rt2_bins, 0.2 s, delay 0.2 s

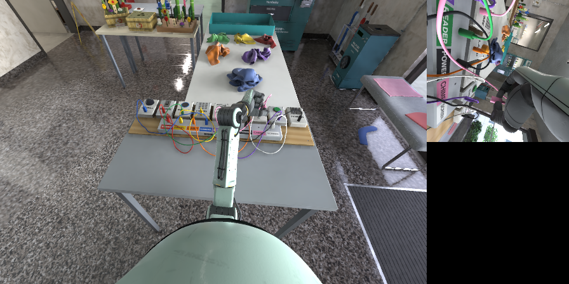R 744 -153 164, 31 -88 -36, 95 32 2, 0, tips 22 41 128, 25 67 131, 8 54 75, -14 51 67. Base. Camera 106 9 678, 63 7 -77, 11 -99 0

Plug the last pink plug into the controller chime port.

0 127 128 107 127 128 127 255 128 128 128 128 128 128 128 128 128 128 128 128 128 128 128
